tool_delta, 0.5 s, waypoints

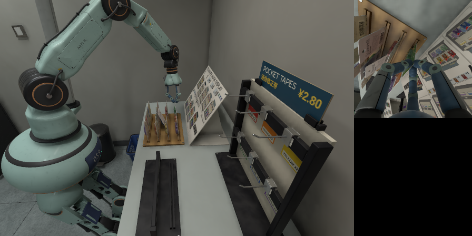R -19 423 876, 9 98 -20, 100 -8 6, 2, tips 0 -10 147, 6 5 147, -9 5 146. Base. Camera 530, -1 53 85, 100 2 0

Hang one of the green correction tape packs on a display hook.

R497501483500500500502t500516491i483489487m519489488 B500500500
